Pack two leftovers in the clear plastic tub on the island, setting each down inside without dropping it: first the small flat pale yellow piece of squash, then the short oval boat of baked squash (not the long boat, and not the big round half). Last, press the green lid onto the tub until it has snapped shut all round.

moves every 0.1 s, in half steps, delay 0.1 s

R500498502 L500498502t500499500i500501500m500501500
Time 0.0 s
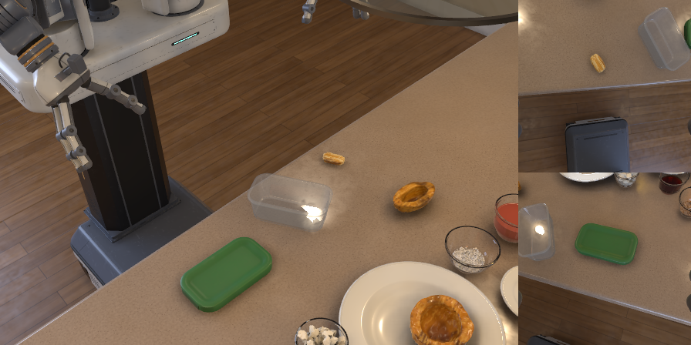C542 R432646439556578474452506413126t500425646i512574647m488574647e392607477 L533640523495593463420474445126t500575645i512426647m488426647e517594558

L498502500500502500500t500491500i500509500m500509500
L498508498500506498500t500488500i500512500m500512500
L498522489499514496500t500489500i500511500m500511500
L499538484499520494500t500492500i500511500m500511500
L500554478499528492500t500493500i500511500m500511500
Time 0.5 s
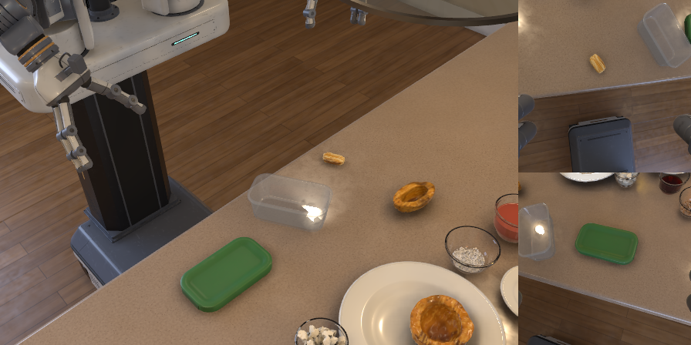C542 R432646439556578474452506413126t500425646i512574647m488574647e392607477 L532643521495593463417476450107t500562646i512439647m488439647e517596557

L500564476499532492500t500494500i500511500m500511500
L498570473498536489500t500494500i500511500m500511500
L499572471498538489500t500494500i500511500m500511500
L499572471498538489500t500493500i500504500m500504500
L501570472498536489500t500492500i500504500m500504500
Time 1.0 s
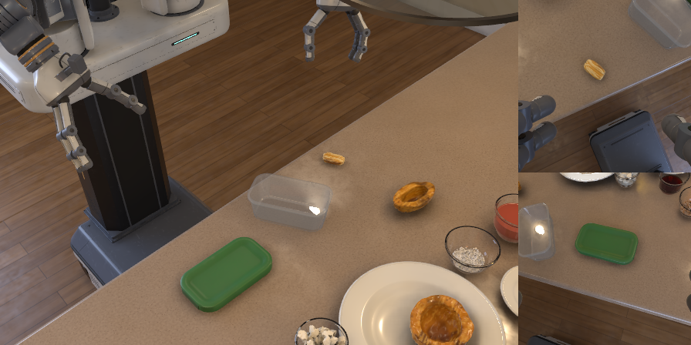C542 R432646439556578474452506413126t500425646i512574647m488574647e392607477 L532660514491593464404482477081t500553646i512456647m488456647e518609551

L499570471498536489500t500491500
L499570471498538489500t500499500i500504500m500504500
L499570471498538489500t500491499i500512499m500512499
L499570471498536489500t500498500i500501500m500501500
L499570471500536488500t500498500i500500499m500500499
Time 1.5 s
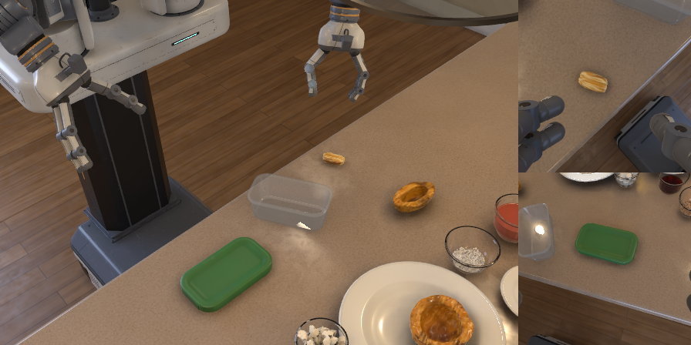C542 R432646439556578474452506413126t500425646i512574647m488574647e392607477 L533678507488593466401491509063t500543646i512463647m488463647e520624544

L499570471500536488500t500501500i500495500m500495500
L498570473498536489500
L498570473498536489500
L498566473498536489500
L500558476499532492500
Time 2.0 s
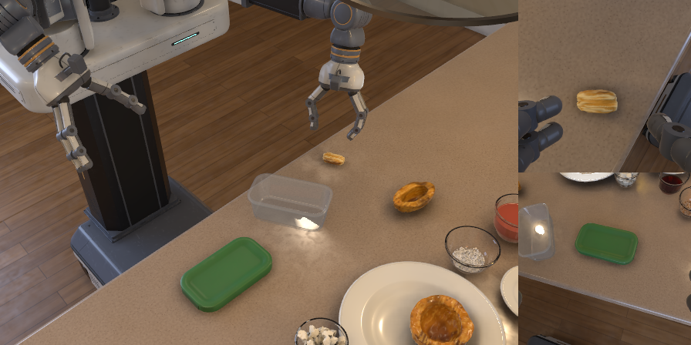C542 R432646439556578474452506413126t500425646i512574647m488574647e392607477 L532697499487594469408500540067t500543646i512459646m488459646e521638536

L501544482499524494500
L500528490499516496500
L497514495499508496500
hold
hold
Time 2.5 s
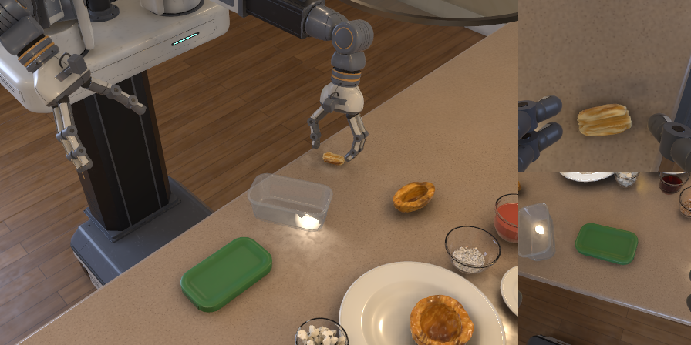C542 R432646439556578474452506413126t500425646i512574647m488574647e392607477 L532706496487595471416505554067t500543646i512459646m488459646e522647531

hold
hold
hold
L500496502
L500494502
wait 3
L500498502
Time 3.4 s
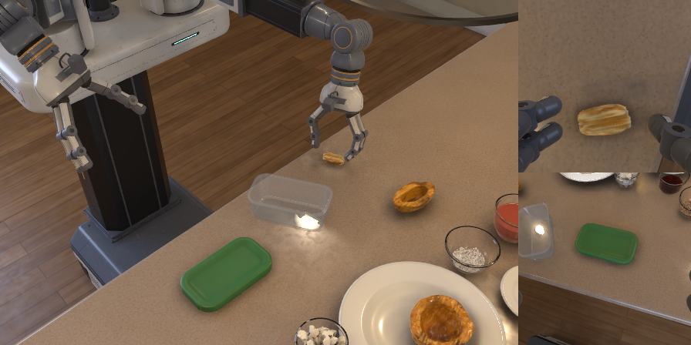C542 R432646439556578474452506413126t500425646i512574647m488574647e392607477 L532705496487595471416505554067t500543646i512459646m488459646e522647531

L500500502
L500502502500498500500
L500504500
L500506500500496500500
L500508500500496500500
L502508500500496500500
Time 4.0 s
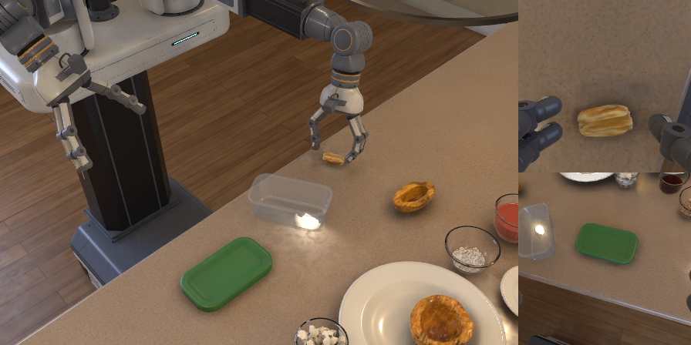C542 R432646439556578474452506413126t500425646i512574647m488574647e392607477 L532707496487595471415505552067t500543646i512459646m488459646e522648531

L502508500
L500510502500498500500
L500510502
L500508502
L500508502
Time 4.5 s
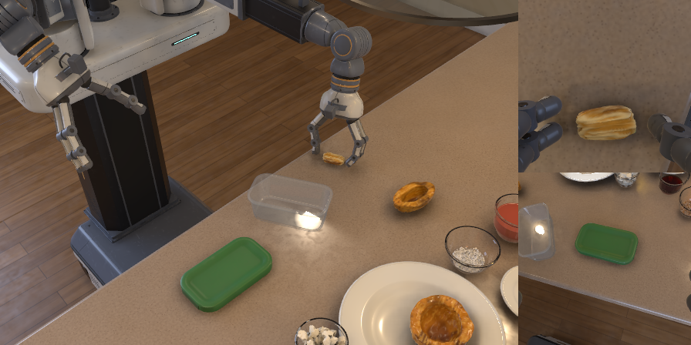C542 R432646439556578474452506413126t500425646i512574647m488574647e392607477 L533710496488595470414505551067t500543646i512459646m488459646e522650531

L498510502
L498510502
L500498502
hold
L500498500
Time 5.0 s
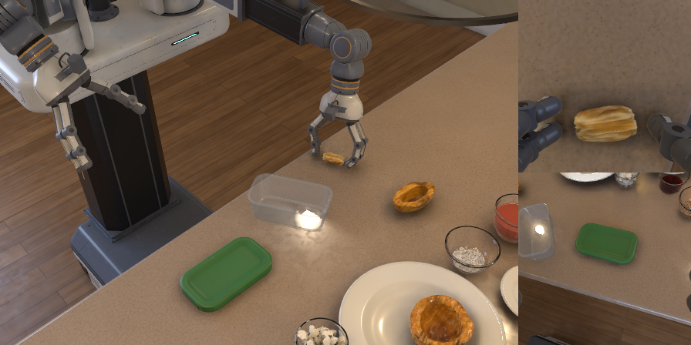C542 R432646439556578474452506413126t500425646i512574647m488574647e392607477 L533711496488595470414505551067t500542646i512459646m488459646e522651531

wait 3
Lt500497500i500503500m500503500
Lt500488500i500512500m500512500
hold
Lt500488500i500512500m500512500
Lt500488500i500512500m500512500
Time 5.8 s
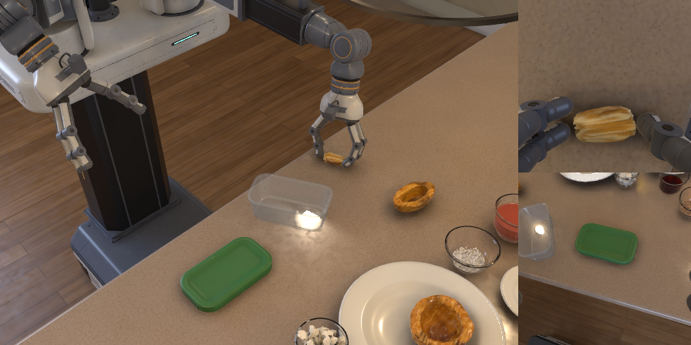C542 R432646439556578474452506413126t500425646i512574647m488574647e392607477 L533711496488595470414505551048t500533646i512469647m488466647e522651531

Li500512500m500508500
Lt500498499i500499500m500502500
Lt500496498i500498499m500505499
Lt500494497i500498499m500506498
Lt500492498i500503499m500509498
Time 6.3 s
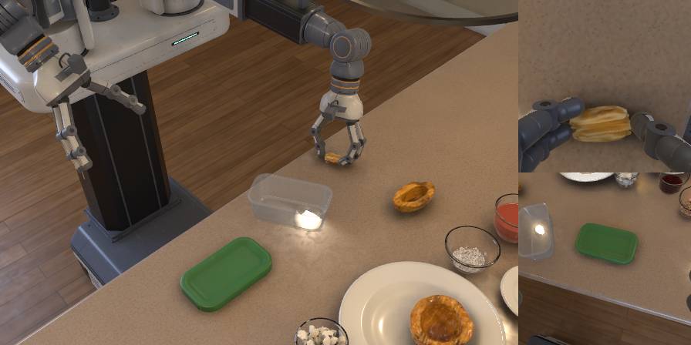C542 R432646439556578474452506413126t500425646i512574647m488574647e392607477 L533711496488595470414505551040t500529646i512476646m488467647e522651531

Lm500508499
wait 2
L496490497
L491476490
L485454479500498500500m500511498
L479436468
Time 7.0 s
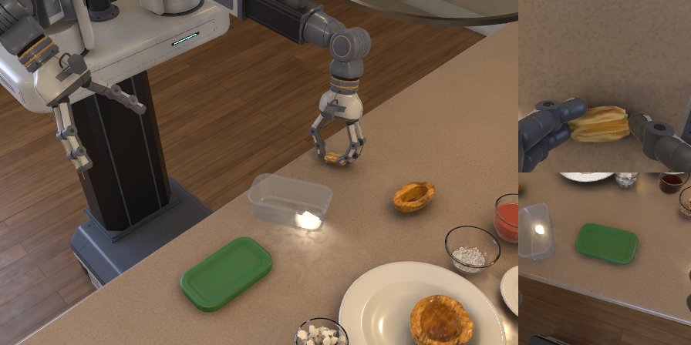C542 R432646439556578474452506413126t500425646i512574647m488574647e392607477 L532709495488595470414505551038t500527645i512479646m488466647e521650530

L467426452500496500500
L458426436
L448440423498494502500
L443458414498492502500
L438480409498492502500
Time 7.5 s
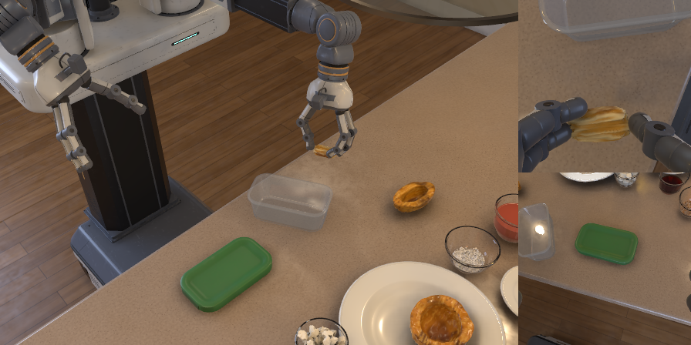C542 R432646439556578474452506413126t500425646i512574647m488574647e392607477 L524693482489595470412505548038t500527645i512479646m488467647e514637519

L438492409500492500500
L442500418500492500500
L451502429498492500500
L464502450
L477500470498496500500
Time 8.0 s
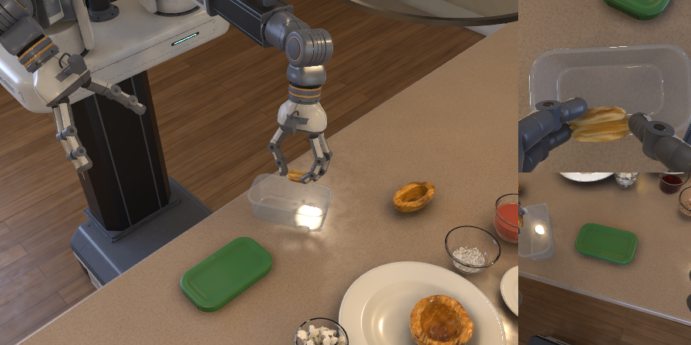C542 R432646439556578474452506413126t500425646i512574647m488574647e392607477 L509691460490595469409504542038t500527645i512479646m488467647e502635501

L490498486
hold
hold
hold
hold
L500504502
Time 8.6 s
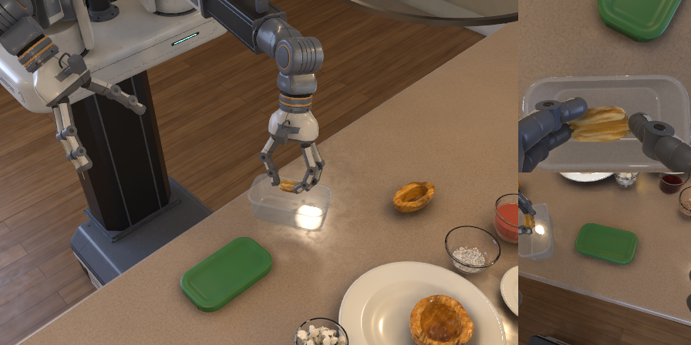C542 R432646439556578474452506413126t500425646i512574647m488574647e392607477 L506692455491594468408505540038t500527645i512479646m488467647e499635497

L500516502
L500534502
L497550504
L497560504
L498560502
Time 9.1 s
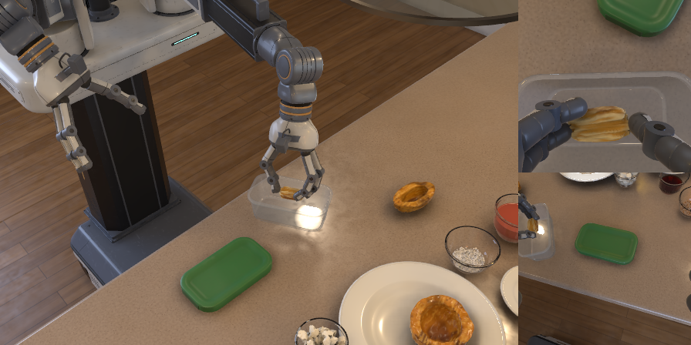C542 R432646439556578474452506413126t500425646i512574647m488574647e392607477 L506698455491594468408505540038t500527645i512479646m488467647e499641497

L500546502
L500532502
L500518502
L500510502
L500502502
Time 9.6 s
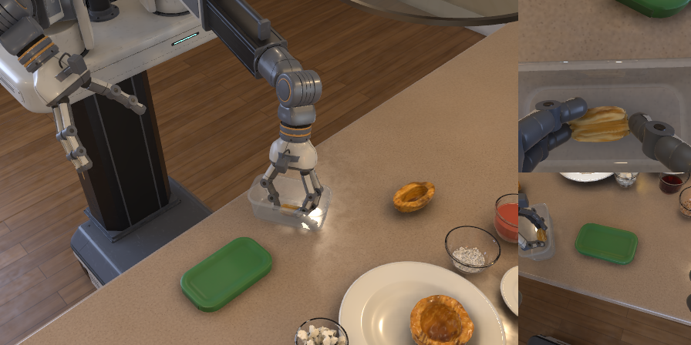C542 R432646439556578474452506413126t500425646i512574647m488574647e392607477 L506709455491594468408505540038t500527645i512479646m488467647e499650497

Lt500494499m500509499
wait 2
Lt500497499m500505499
L500498502t500500499m500501500
L502494500t500502500i500498500m500499500
L502490500t500503500i500497500m500497500
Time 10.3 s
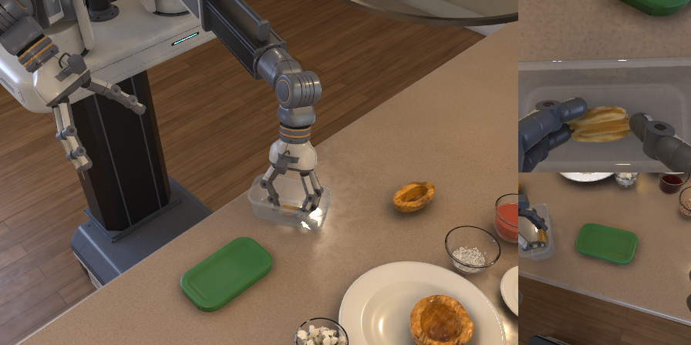C542 R432646439556578474452506413126t500425646i512574647m488574647e392607477 L506710456491594468408505540039t500528646i512479646m488466647e499651497

L500480502t500503500i500495500m500496500
L498468502t500508500i500488501m500492500
L500446502t500512500i500483501m500489500
L502426502500498500500m500493500
L514408502500494500500i500491500m500499500
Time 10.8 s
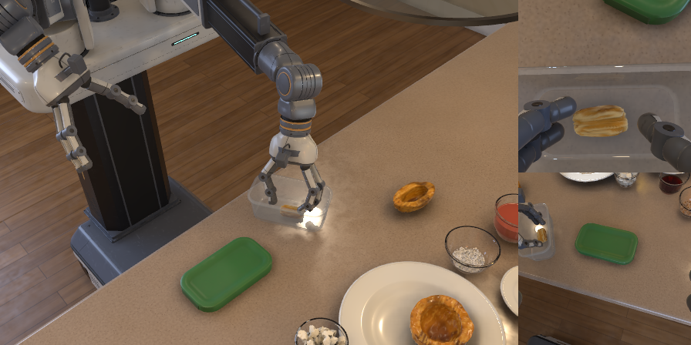C542 R432646439556578474452506413126t500425646i512574647m488574647e392607477 L506704455491594468408505540057t500537646i512467647m488459647e499646497

L528408503498486502500m500502500
L552438504496476501500
L570476507494468501500
L582502509494462501500
L584508508494462501500
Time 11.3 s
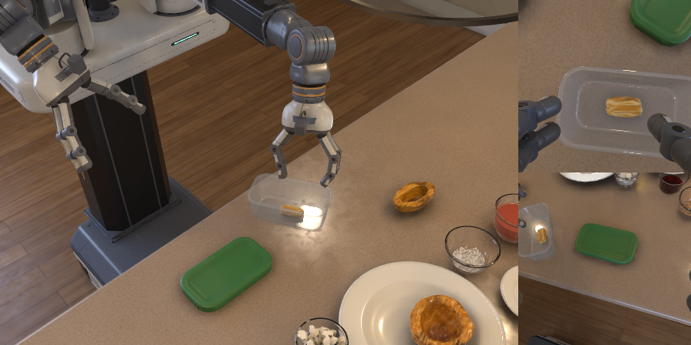C542 R432646439556578474452506413126t500425646i512574647m488574647e392607477 L516687456496594465403505526068t500543646i512459647m488457647e505632499

L584508508494460501500
L584506508494460501500
L584506508492460501500
L584506508492462499500
L582508507494462499500
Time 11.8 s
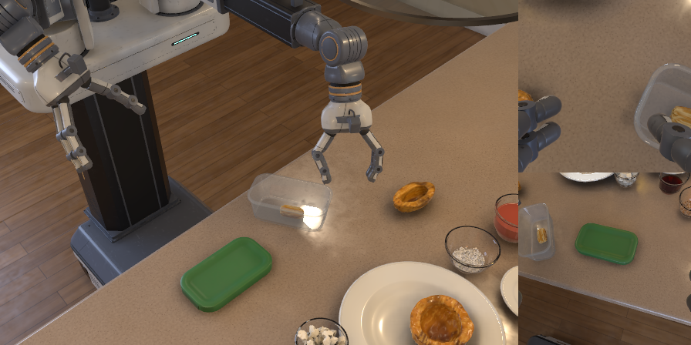C542 R432646439556578474452506413126t500425646i512574647m488574647e392607477 L537690457507591460400504491068t500543646i512459647m488457647e518635502

L582508507494462501500
L582508507494462501500
L582506507494462501500
L574504506494464499500
L564504506494470499500
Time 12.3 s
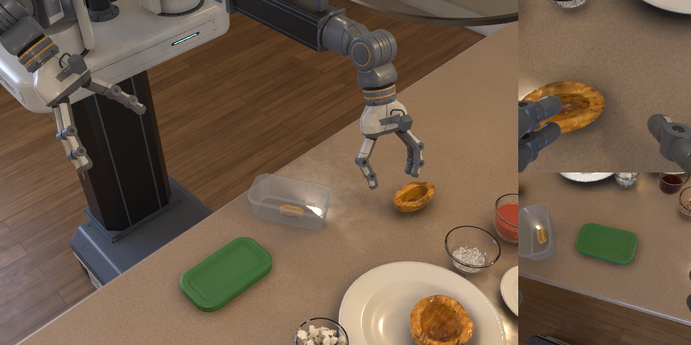C542 R432646439556578474452506413126t500425646i512574647m488574647e392607477 L558692459519589460409501460068t500543646i512459647m488457647e530638502

L546502505496478499500
L528500503498486500500
L514498502
hold
hold
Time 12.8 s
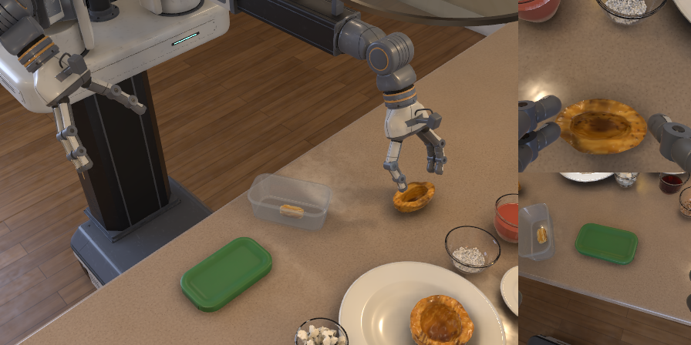C542 R432646439556578474452506413126t500425646i512574647m488574647e392607477 L569693459526588461417500444068t500543646i512459647m488457647e536640502

hold
L498500502t500504500i500495500m500497500
L498504502t500513500i500487500m500488500
L498506502t500522500i500480500m500480500
L498512502t500519500i500481500m500481500
L497528504
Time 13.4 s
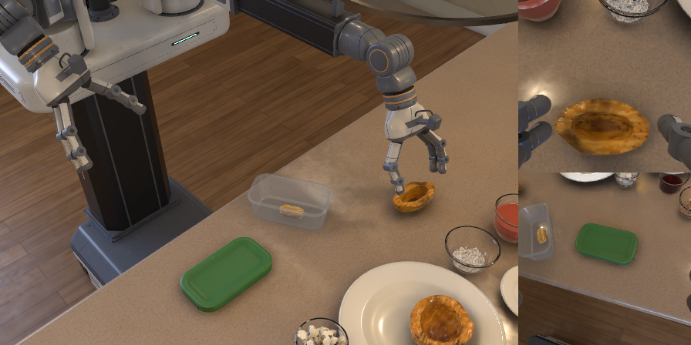C542 R432646439556578474452506413126t500425646i512574647m488574647e392607477 L570694459526588461417500444091t500555646i512447647m488447647e536641502

L497546506t500505499
L499552506
L499548504t500501500
L499536504
L498522502
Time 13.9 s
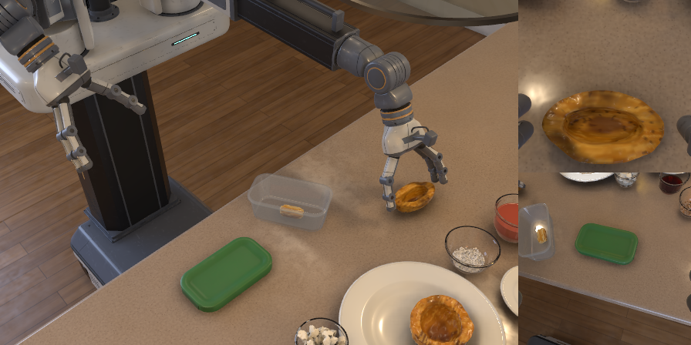C542 R432646439556578474452506413126t500425646i512574647m488574647e392607477 L569705460526588461417500444115t500567645i512435647m488435647e536650502

L498510502
hold
hold
hold
L500496502t500491500i500508500m500507500
Lt500487500i500511500m500511500
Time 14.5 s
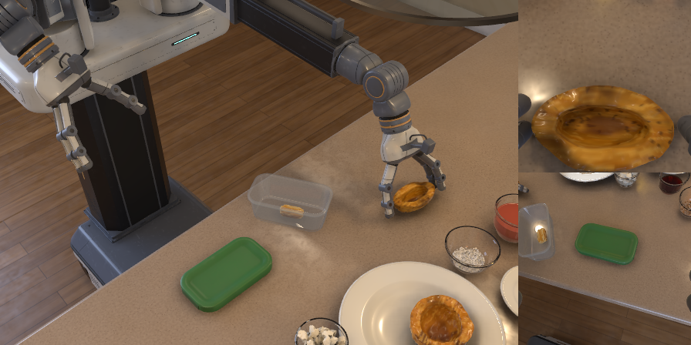C542 R432646439556578474452506413126t500425646i512574647m488574647e392607477 L569709460526588461417500445114t500566646i512435647m488435647e536653502

Li500511500m500510500
Lt500493500i500511500m500510500
Lt500496500i500511500m500511500
Lt500507500i500499500m500499500
Lt500502501i500499500m500499500
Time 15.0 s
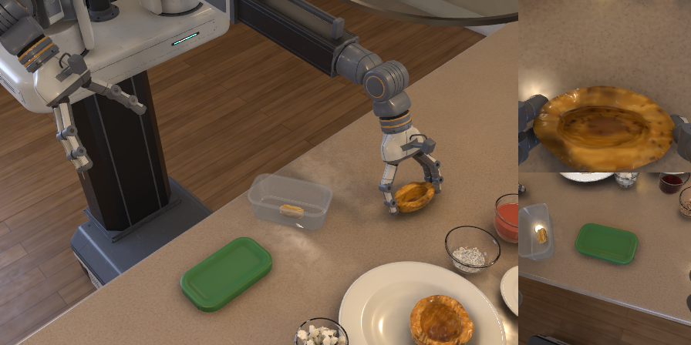C542 R432646439556578474452506413126t500425646i512574647m488574647e392607477 L569709460526588461417500445090t500556646i512450647m488449647e536653502

Lt500496501i500501500m500501500
Lt500491500i500508500m500507500
hold
Li500508500m500508500
Lt500494500
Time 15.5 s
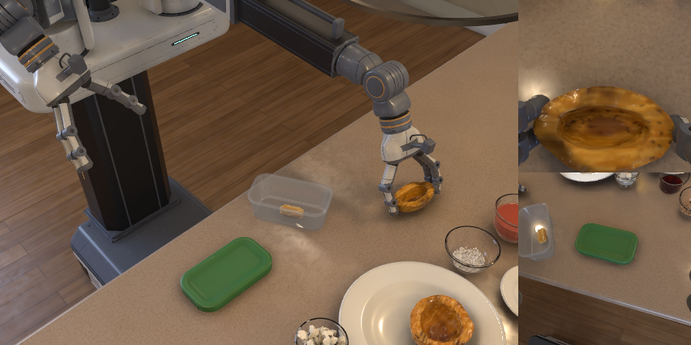C542 R432646439556578474452506413126t500425646i512574647m488574647e392607477 L569709460526588461417500445089t500556646i512451647m488449647e536653502

Li500506500
L498494502i500505500
L494488501498502500500
L486478502500504500500
L471458501500508500500
L458440499500510500500
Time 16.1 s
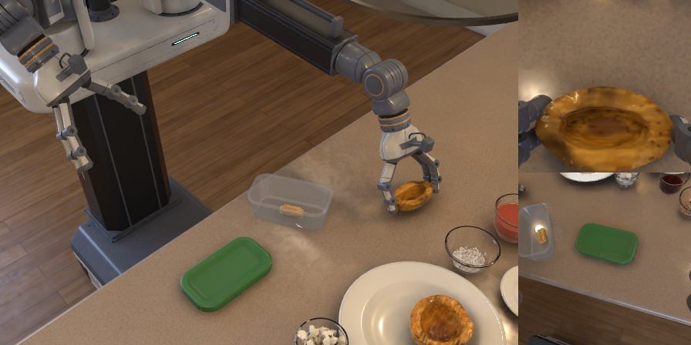C542 R432646439556579474452506413126t500425646i512574647m488574647e392607477 L568707460526588460416500446087t500555645i512452647m488450647e535652503

L441428499500516500500
L430424497500522500500
L419434497500528500500
L413448498500532502500
L412468496502536502500
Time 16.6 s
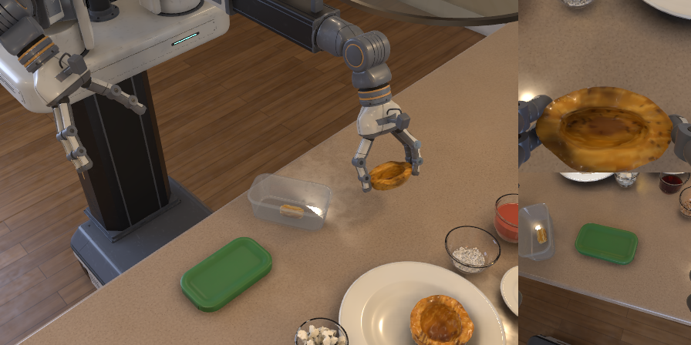C542 R432646439556578474452506413126t500425646i512574647m488574647e392607477 L554691459520588457409501459087t500555645i512452647m488450647e525638505

L417482497502538500500
L419494497500538500500
L421498497500538502500
L421500497500538502500
L421498497500538500500
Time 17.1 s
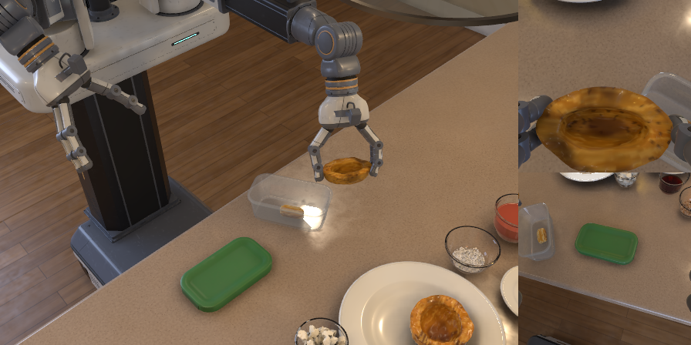C542 R432646439556578474452506413126t500425646i512574647m488574647e392607477 L532688458505589454401500490087t500555645i512453647m488450647e514635506

L421498497500538500500
L423498498502536500500
L430500497502534502500
L441500499500528502500
L458498499500520500500
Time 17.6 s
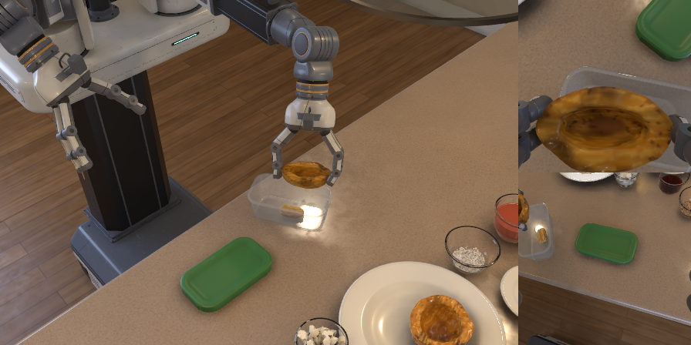C542 R432646439556578474452506413126t500425646i512574647m488574647e392607477 L513688457490589456402500521087t500555645i512453647m488450647e505635505

L472498499500512500500
L488496500500506500500
hold
hold
hold
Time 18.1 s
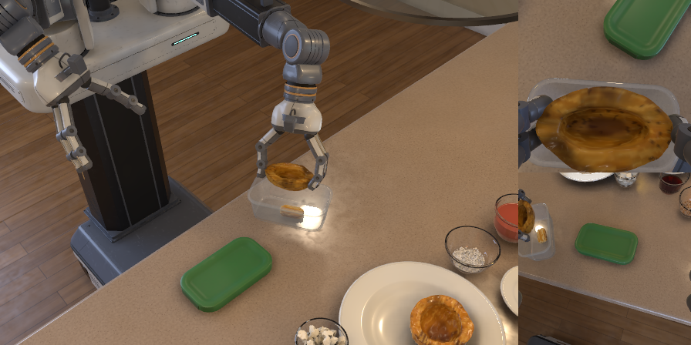C542 R432646439556578474452506413126t500425646i512574647m488574647e392607477 L507688456486589457405500532087t500555645i512453647m488450647e502636504

L499508504
L499522504
L500546502
L500560502
L500558502
L498546502
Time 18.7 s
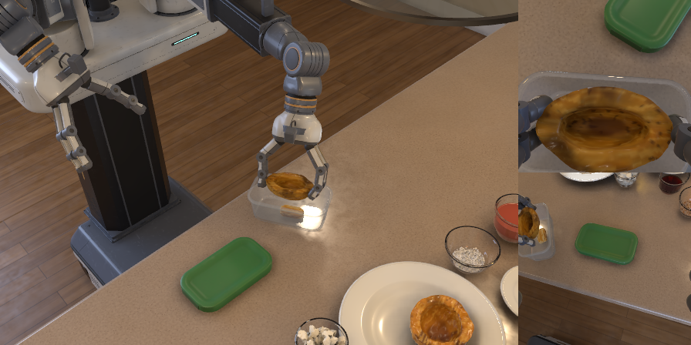C542 R432646439556578474452506413126t500425646i512574647m488574647e392607477 L507697456486589457405500531087t500555645i512453647m488450647e502643504

L498530502
L498516502
L500504502
hold
hold
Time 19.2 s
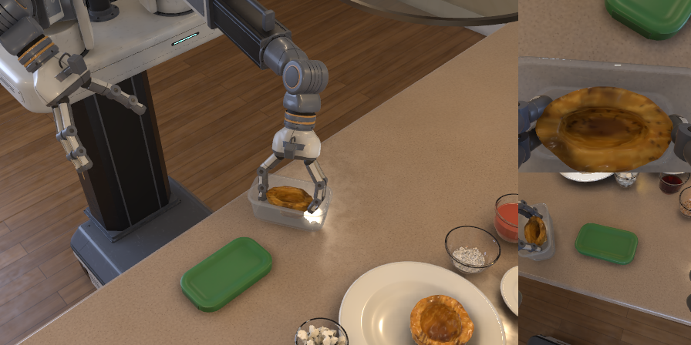C542 R432646439556578474452506413126t500425646i512574647m488574647e392607477 L506704456486589457405500531087t500555645i512453647m488450647e502649504

R504504501500496502500t500505500i500495500m500495500 Lt500497501i500502500m500503500
R511510496500492502500 L497496504t500501500i500500501m500500501
R522522491499482504500t500504500i500496500m500496500 L495494503t500501500i500498500m500498500
R531534485497474508500t500504500i500496500m500496500 L496492501t500502500i500497500m500497500
R539546482496468510500t500501500i500500499m500500499 L498482502t500504500i500496500m500496500
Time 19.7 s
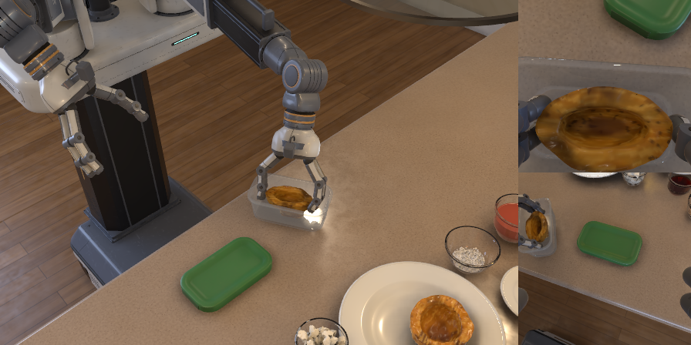C542 R435650437557580479459505409121t500430646i512568647m488568647e394609474 L506704456486589457405500531090t500557645i512451647m488448647e502649504

R544550479496464512500t500507502i500495501m500495501 L500470502t500507500i500490500m500493500
R548552479496462512500t500501500i500499500m500499500 L502444502t500505500
R548554477496462512500t500506501i500494501m500494501 L503422507500498500500t500501500
R548554477496462512500t500499498i500500499m500500499 L512412528502490500500t500498500
R548552477496462512500t500504501i500496501m500496501 L524418554504480501500
